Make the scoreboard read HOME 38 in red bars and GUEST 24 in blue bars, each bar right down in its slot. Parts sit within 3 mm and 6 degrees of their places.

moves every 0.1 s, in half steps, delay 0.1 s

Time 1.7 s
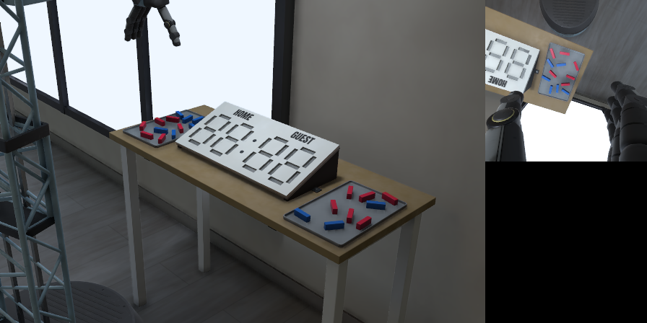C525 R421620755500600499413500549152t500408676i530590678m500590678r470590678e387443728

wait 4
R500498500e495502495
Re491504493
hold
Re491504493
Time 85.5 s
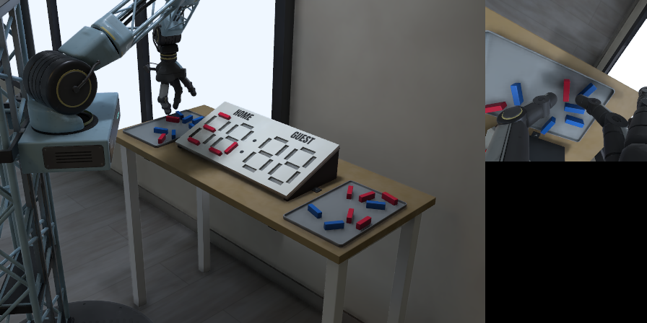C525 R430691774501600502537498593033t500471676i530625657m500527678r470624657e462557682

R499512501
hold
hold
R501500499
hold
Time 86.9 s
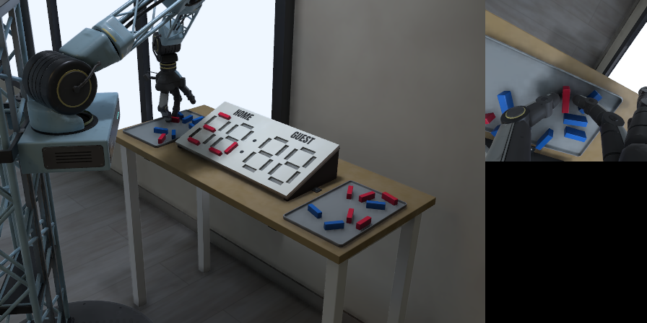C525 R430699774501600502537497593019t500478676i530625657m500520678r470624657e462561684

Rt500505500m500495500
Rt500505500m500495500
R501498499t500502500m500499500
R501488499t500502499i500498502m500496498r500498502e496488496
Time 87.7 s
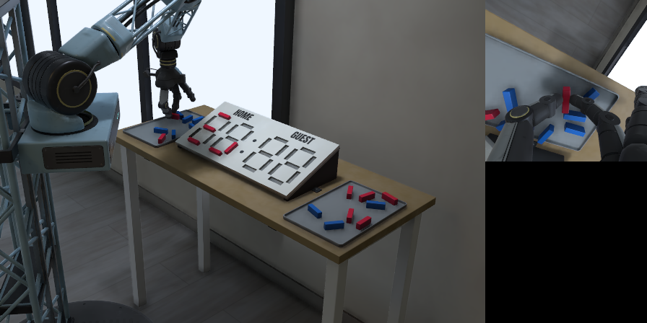C525 R430692774501600503537497593010t500482676i530619662m500516678r470620661e462555681

R534406466504512493500t500504499i500495504r500494505e492416445
R548412449507514490500r500495504e489406434
R557428436508516489500i500499501e491410427
R570448426507516490500e495422422
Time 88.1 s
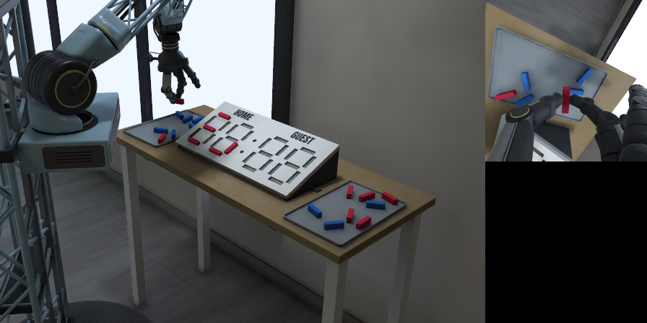C525 R436676768506600506543492590010t500482676i530614666m500516678r470613666e461542672

R576462423507516490500
R578474420507516490500i500502498
R578482417508516489500
R581490417508516489500
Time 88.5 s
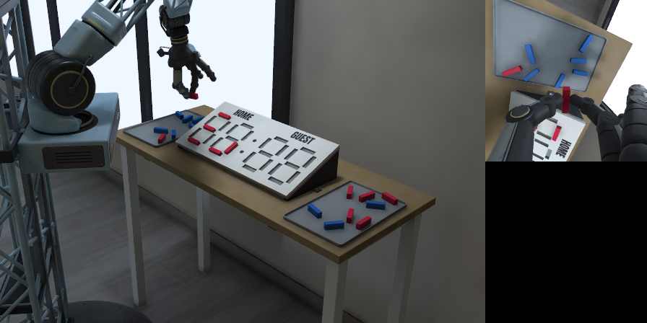C525 R454667750515598512553482583010t500482676i530614666m500516678r470611667e459524652

R578498417510516490500e482454444
R580504419508516491500e481460451
R581508417508514491500
R583512419510514490500
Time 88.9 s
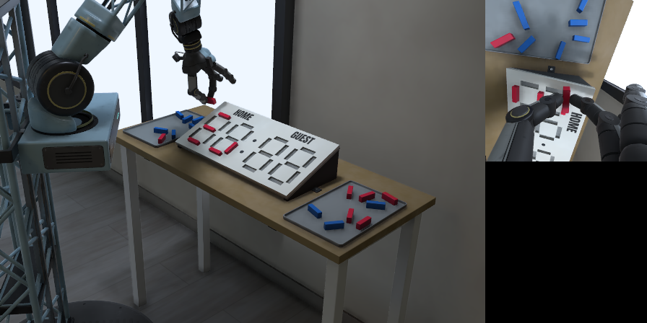C525 R470667734523596516560473575010t500482676i530612667m500516678r470611667e456516641

R583516419510516490500
R581520423511516491500
R578522426510512493500
R567524440507508493500
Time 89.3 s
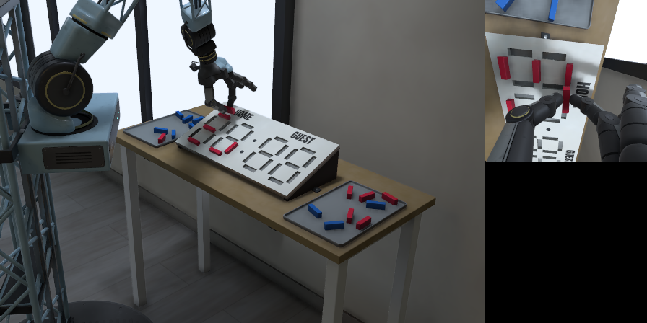C525 R487671718531593521566463566010t500482676i530612668m500516678r470611667e455512635

R553522457
R532520478
R518516490
hold
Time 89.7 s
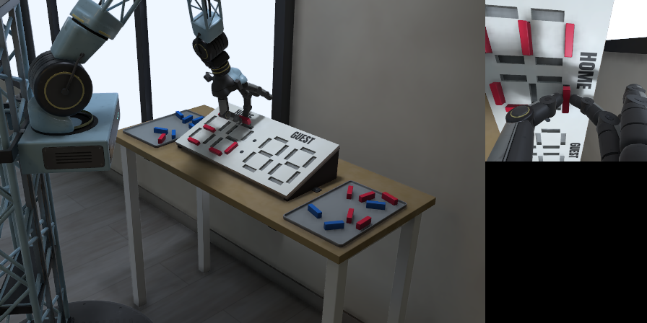C525 R497675710533592522567460563010t500482676i530612668m500516678r470611667e458514634

hold
hold
R500500500
hold
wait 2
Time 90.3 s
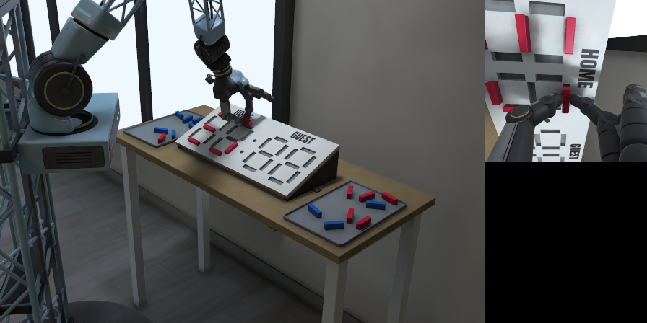C525 R497676710534592522566460563010t500482676i530612668m500516678r470611667e458514635

R501504501499500499500
R504510504497500497500
R504512504
R501508504
R500504503
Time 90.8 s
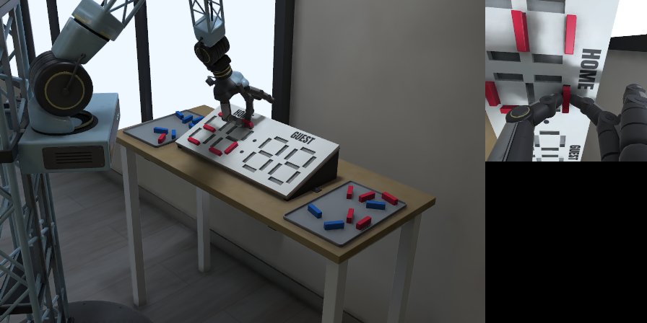C525 R498678711535591521566460564010t500482676i530612668m500516678r470611667e460516637

R500502503501498501500
R503504500507496507500
R506506497511494511500
R504504496
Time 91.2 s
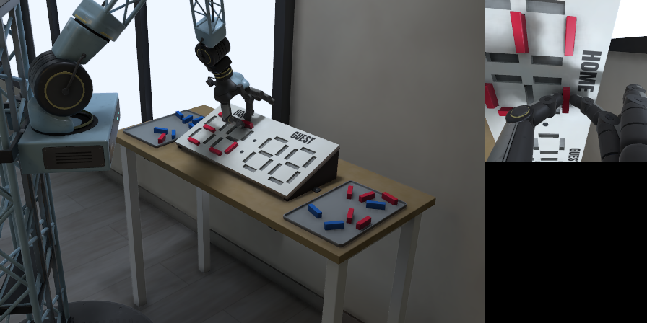C525 R498678711532592524566460564010t500482676i530612668m500516678r470611667e461516634

hold
hold
hold
Rt500502499i500504497m500496499
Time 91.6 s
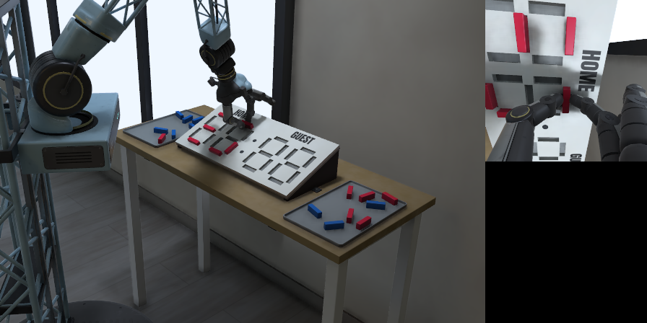C525 R498679711529592526566461564010t500483676i530612668m500516678r470611667e462516633

R500500500t500501500i500501499m500499500
Rt500499500i500501500m500501500
hold
Rt500498500
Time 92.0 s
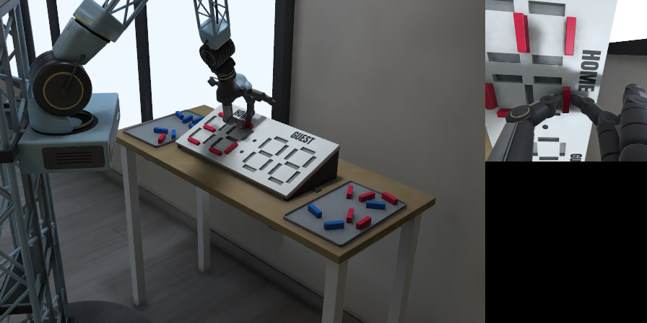C525 R498679711529592526566461564012t500482676i530611668m500517679r470611667e462516633

Rt500498500i500500501m500501499
R500496500t500496500i500497502m500503499
R499494499t500491500i500504497m500507500r500504497
R491488497t500489500i500510492m500509500r500509494
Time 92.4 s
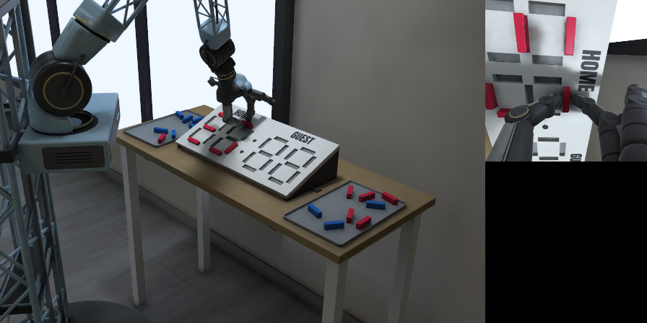C525 R498678711529592526566461564014t500481676i530610669m500518678r470611667e462516633

R482486502501498501500t500492500i500510492r500510492
R463486509i500506496r500509493
R445490519499498501500i500505496
R424496532493492501500r500503497
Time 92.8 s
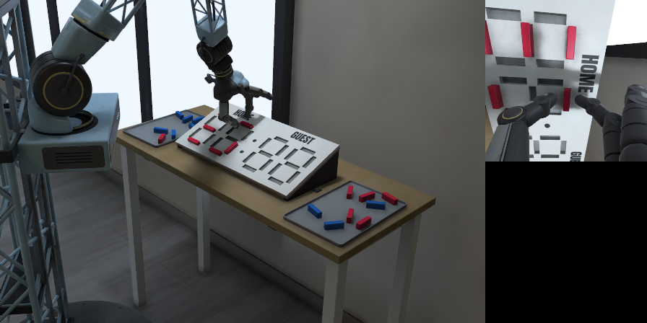C525 R495676711529592527566460564032t500471676i530614666m500527678r470621660e459514633

R410502540487486504500i500508493r500501499
R404508543485484507500i500507494r500501499
R406510545485484510500r500504496
R407514546485482510500
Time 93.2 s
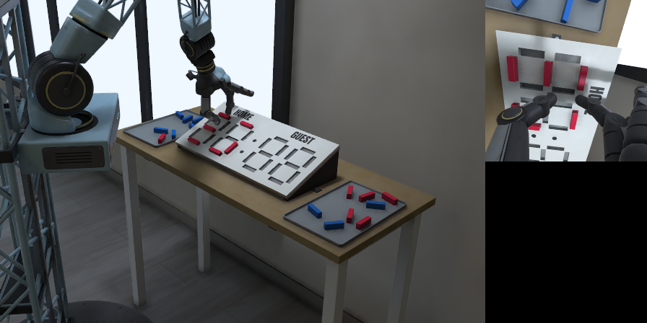C525 R475676719523595522561468573033t500471676i530623658m500527678r470622660e456515641

R407516546485480510500
R409518545486480509500r500503497
R410518546487482510500r500503497
R409522548486482511500
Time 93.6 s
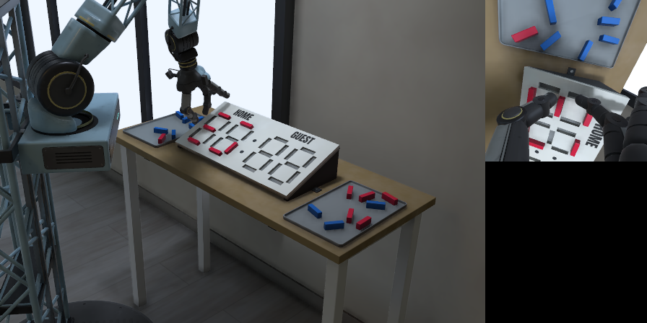C525 R456680729515598514552480583033t500471676i530625657m500527678r470621660e459522649

R410524546487480513500e517550554
R410528546489480511500r500503497
R411528545489482511500
R421530540490486510500
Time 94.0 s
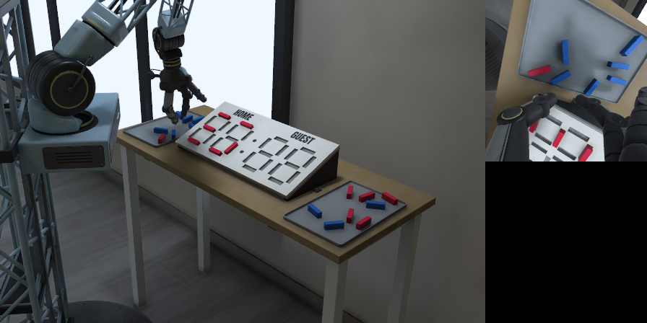C525 R437685738506600506541492591033t500471676i530625657m500527678r470620661e462533661

R435530535494488509500r500503497
R452528523
R468526516r500503497
R485518507500500500500r500503497
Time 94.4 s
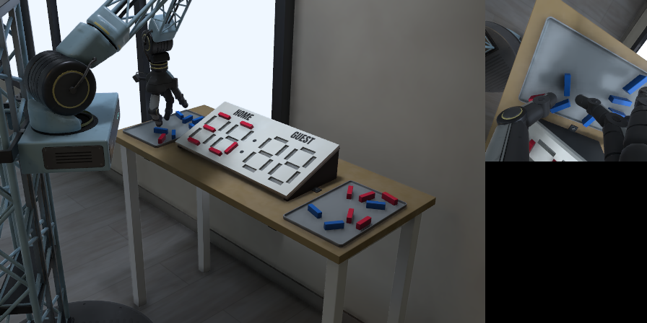C525 R425691744501600502535497594033t500471676i530625657m500527678r470619662e462541669

R494512503r500503497
Rr500503497
Rr500503497
Rr500504496
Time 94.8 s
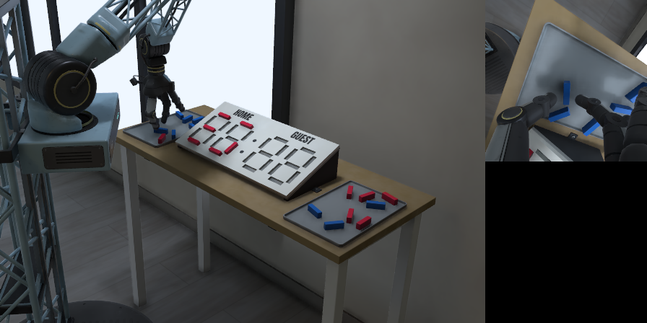C525 R423693745501600502535498594033t500471676i530625657m500527678r470617664e462542671

hold
R501502499t500502500m500499500r500509492
R501512501t500505500m500495500e496504507
R501524501e497510514
R500526503t500505500m500495500e500514514
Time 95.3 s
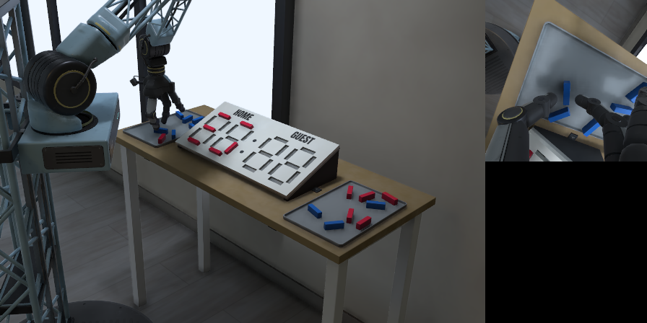C525 R424695745501600502535497594028t500473676i530625657m500525678r470619662e461543672

R500522500t500505500m500495500e502512510
Rt500505500m500495500e500506506
Rt500505500m500495500
R500500500t500505500m500495500
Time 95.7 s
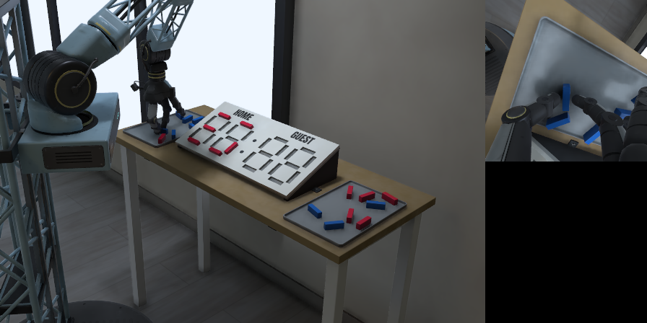C525 R424698745501600502535498594017t500479676i530625657m500519678r470620661e462545674

Rt500505500m500495500
Rt500505500m500495500
R500498500t500501499m500498499
R501488499t500502499i500497503m500496498r500502498
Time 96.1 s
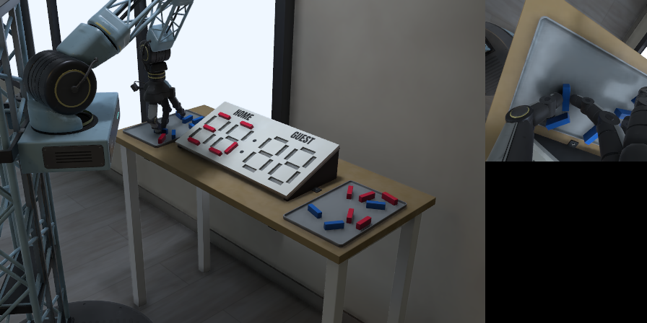C525 R424698745501600502535498594010t500482676i530625657m500516679r470620661e462545674

R503476497i500495505r500499500
R510456487500502500500t500504499i500494505m500494498r500499501
R521444476500504500500i500495504
R541436459501514499500r500502499e502442435
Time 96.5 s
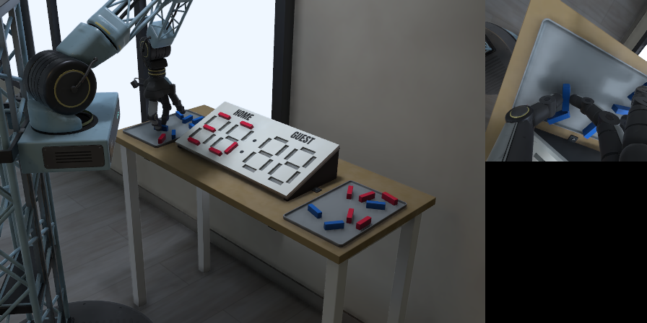C525 R425692744501600502536497593010t500482676i530618663m500516678r470616665e463539668

R557442441501524499500e499434424
R563452433504532499500e495434425
R563466433504536499500i500502498r500499501e494442432
R562476434504538499500r500498502e490450439
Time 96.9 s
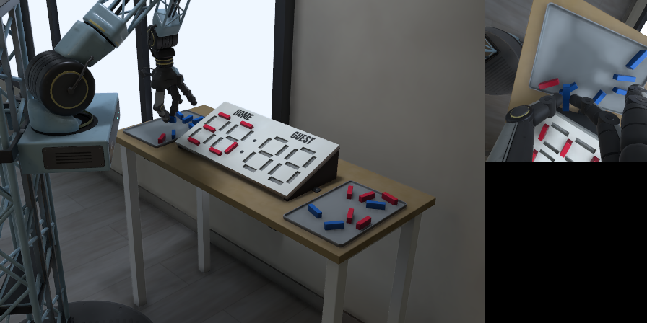C525 R436681732503600505551494586010t500482676i530614666m500516678r470617664e461526653

R562482434503538497500
R563484433503538497500r500500499
R563488433504538499500
R563492433504540499500r500500499
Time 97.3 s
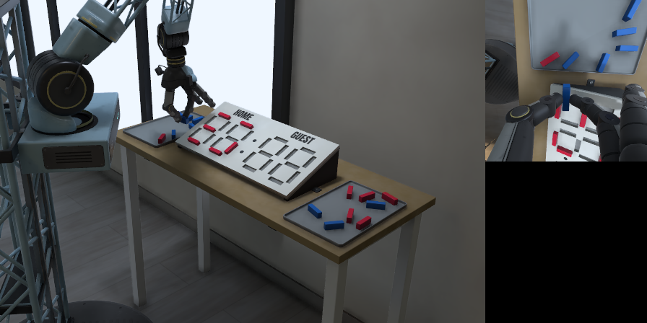C525 R449678719506600506572491568010t500482676i530611668m500516678r470615665e459518642

R563492433506538497500r500495503e480466458
R563494433506538497500e477468461
R563496433507538499500e481472462
R563498433506538500500e486478463
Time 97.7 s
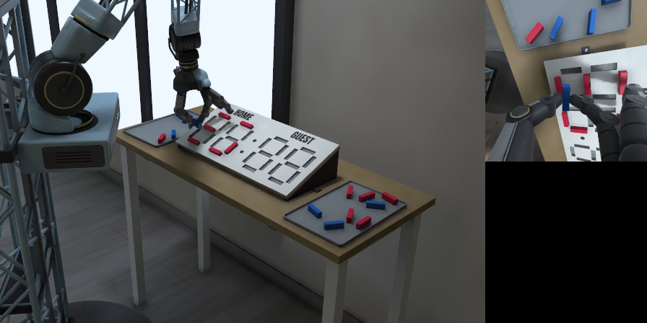C525 R462676705509599509588488546010t500482676i530611668m500516678r470611667e456511633

R563498433507538499500
R562500432507538499500
R563498433507538499500
R563500433507538499500
